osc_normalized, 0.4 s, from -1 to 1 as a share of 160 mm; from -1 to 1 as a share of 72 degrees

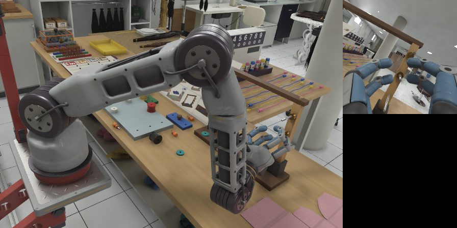R 807 -323 206, 90 21 38, -1 -86 50, 26, tips 19 -21 131, 18 21 130, -18 21 131, -18 -21 131. Base. Camera 120 -678 648, 54 67 -51, 81 -59 8

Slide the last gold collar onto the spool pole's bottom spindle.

[-0.152, 0.231, 0.068, -0.166, 0.117, -0.075, 0.59, 0.000, 0.000, 0.000, 0.000, 0.000, 0.000, 0.000, 0.000, 0.000, 0.000, 0.000, 0.000, 0.000, 0.000, 0.000]
